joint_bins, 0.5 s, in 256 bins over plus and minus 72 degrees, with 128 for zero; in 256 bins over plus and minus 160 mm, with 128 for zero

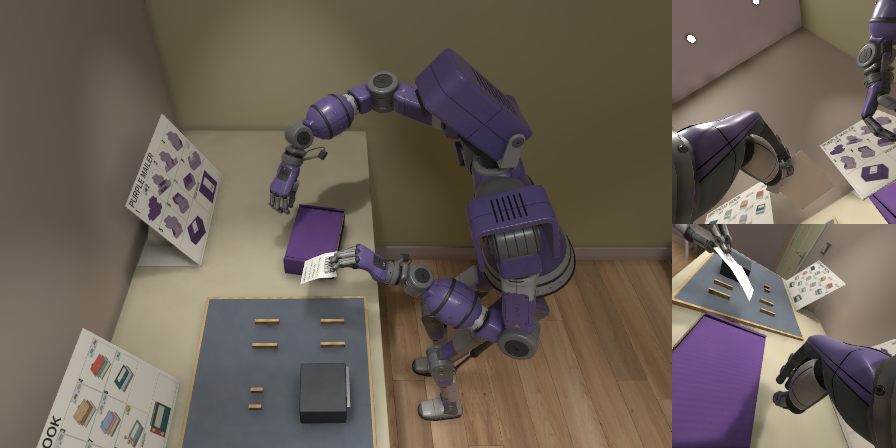R joints 112 42 -103 77 116 -46 -39, 589 -146 969, 0 0 -100, 47 88 0, 12, tips 15 34 124, 21 60 126, 4 60 125, -13 61 122. L joints 1 16 -19 133 103 19 -101, 445 105 1026, 92 -11 -37, -37 4 -93, 0, tips 16 -40 124, 20 -50 125, 4 -50 125, -12 -45 121. Torso joints 465. Base. Camera 447 903 2048, 0 -67 -74, -100 -1 1

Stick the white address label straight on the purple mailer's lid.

128 128 128 128 128 128 128 31 128 128 128 128 128 128 128 128 128 128 128 128 156 119 87 106 117 160 125 1 128 128 128 128 128 128 128 128 128 128 128 128 128 128 128 128
